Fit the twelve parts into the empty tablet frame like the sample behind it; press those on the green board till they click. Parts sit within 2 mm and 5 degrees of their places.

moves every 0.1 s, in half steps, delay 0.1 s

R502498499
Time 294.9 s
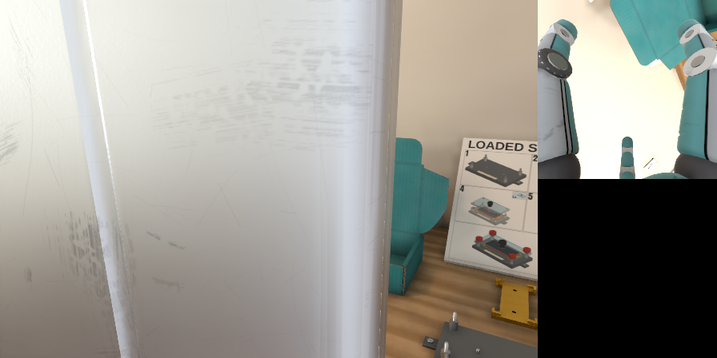C516 R527510440555550567418515556158t500410647i585472647m553573647r447573647l415472647e490420315

B500503500
R501500497 B501510500
B501521500
B502531500
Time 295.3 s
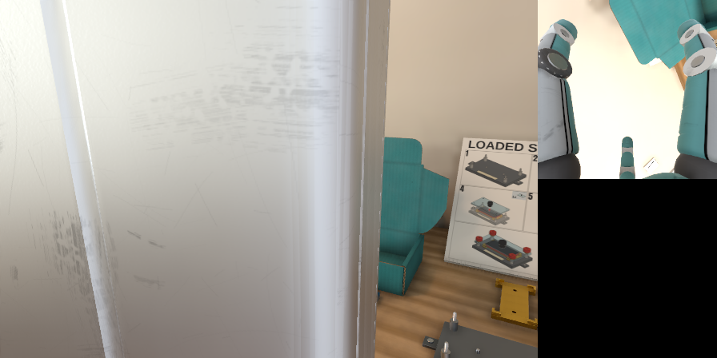C516 R525510441555550567418515556158t500410647i585472647m553573647r447573647l415472647e488420316

B503540500
B503548500
B503554500
B504558500
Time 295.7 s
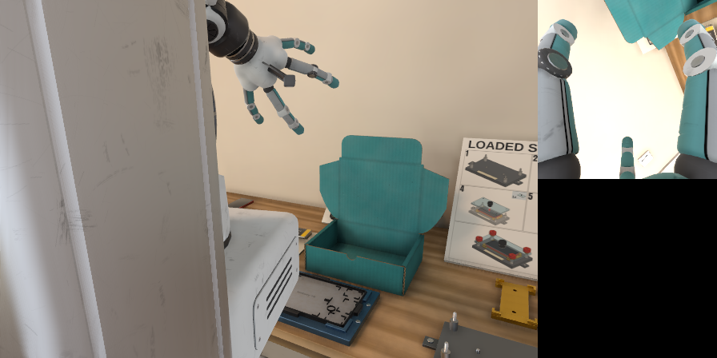C516 R508510448555550567418515556158t500410647i585472647m553573647r447573647l415472647e472420322

B504561500
B504562500
B504561500
B503558501
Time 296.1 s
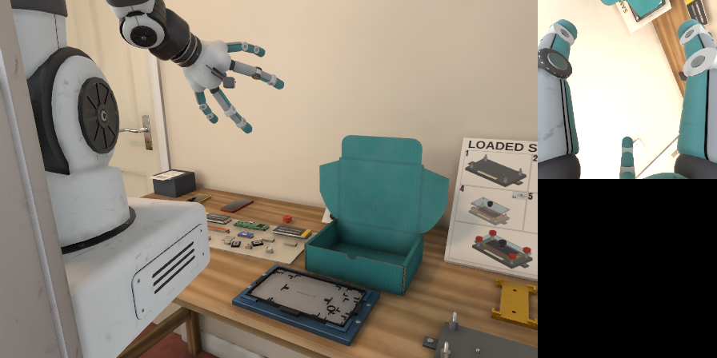C516 R482510458555550567418515556158t500410647i585472647m553573647r447573647l415472647e448420332

B503554501
B503548500
B503541500
B502532500
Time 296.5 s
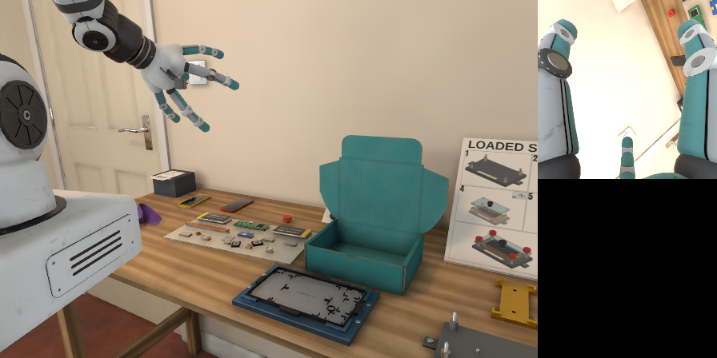C516 R460510467555550567418515556158t500410647i585472647m553573647r447573647l415472647e425420341

B501522500
B501512500
hold
hold
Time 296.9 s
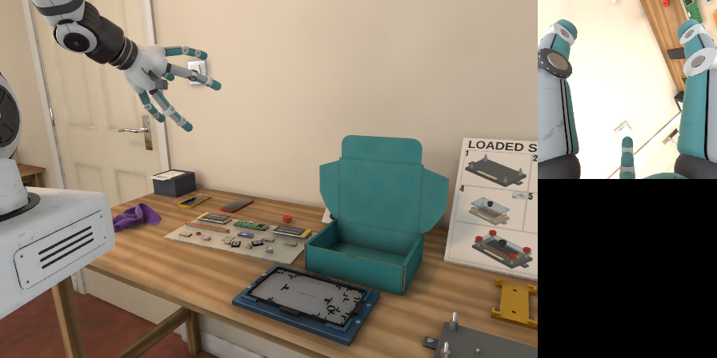C516 R453510470555550567418515556158t500410647i585472647m553573647r447573647l415472647e415420345

hold
hold
hold
hold
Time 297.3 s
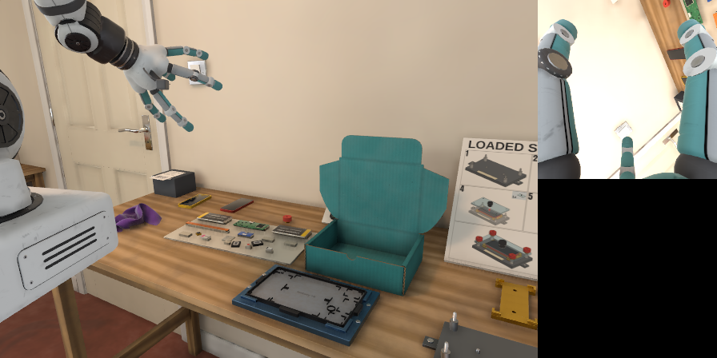C516 R453510470555550567418515556158t500410647i585472647m553573647r447573647l415472647e416420345

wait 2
Ri501500499l499500499
Ri508498496l492498496
Ri516495491l484495491
Ri523492486l477492486
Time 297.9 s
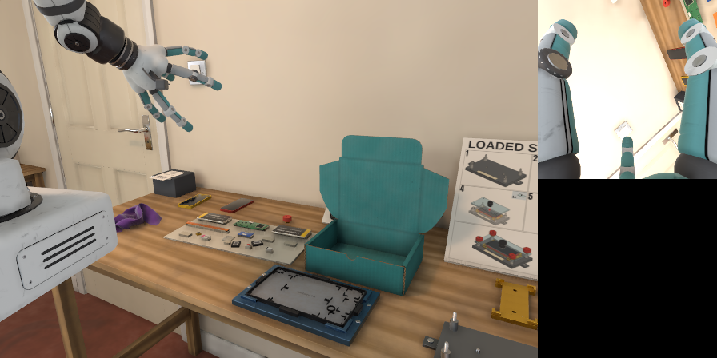C516 R453510470555550567418515556158t500410647i587472646m553573647r447573647l413472646e415420345

hold
Ri512496490l488496490
hold
hold
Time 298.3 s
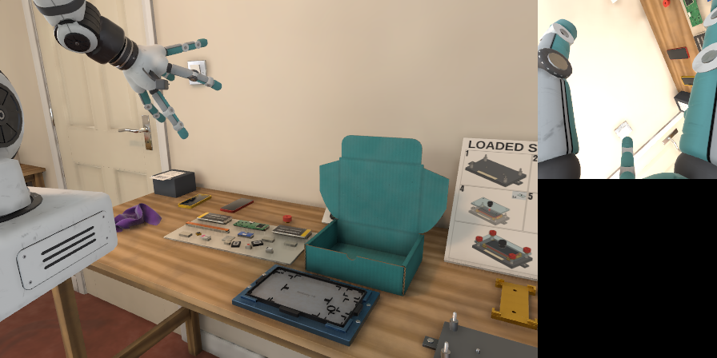C516 R453510470555550567418515556158t500410647i610464632m553573647r447573647l390464632e415420345

Ri502499498l498499498
R506508500499500503500t500503500i504499496m498498500r502498500l496499496
R515524505496502506500t500507500i504499496m496495500r504495500l496499496
R524546513491502512500t500509500m495493500r505492500
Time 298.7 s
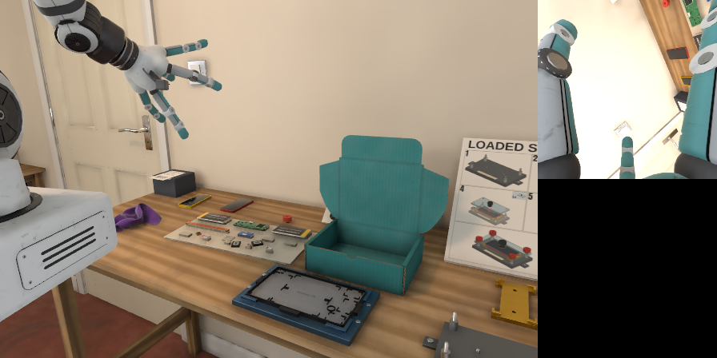C516 R453511470554550567418515555158t500411647i609464633m552572647r448572647l391464633e415420345

R534568518485502518500t500510500m494492500r506492500
R543586521483504523500t500509500m494491500r506492500
R550600523480508526500t500507500m494491500r506492500
R547598519478508529500t500505500m494491500r506491500
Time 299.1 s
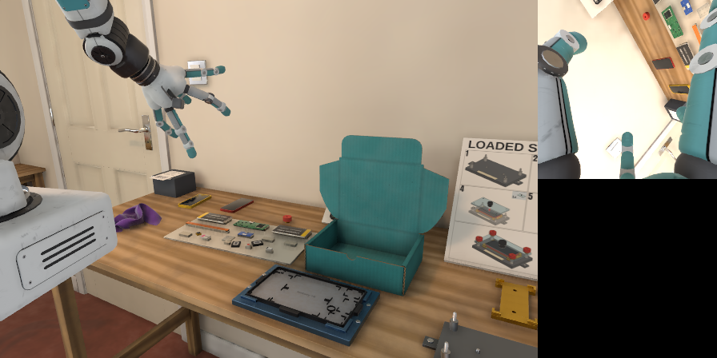C516 R460526474549563560418510556138t500423647i609465633m545562647r455562647l391465633e417420359

R539582516481508526500t500505500m494491500r506491500
R533568510486508520500t500506500m494491500r506491500
R530564506486508520500t500507500m493491500r507491500
R527558505486508520500t500508500m493491500r507491500
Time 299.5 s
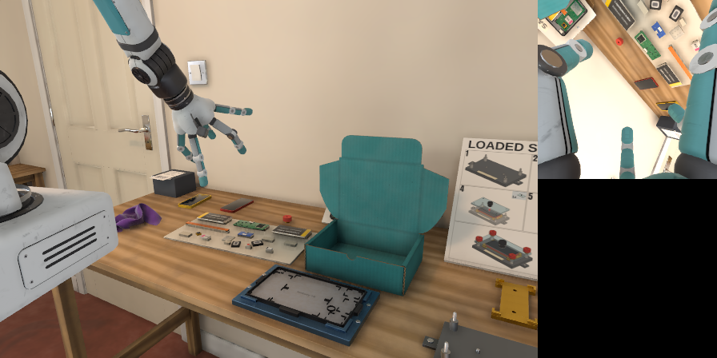C516 R468545478539579547420503560115t500431647i609465633m538551647r462552647l391465633e424425378

R525554506485508518500t500508500m493491500r507491500
R525552506485508518500t500508500m493491500r507491500
R527554505485510518500t500508499m493491497r507491497
R532566506481514524500t500509499m493490493r507490493
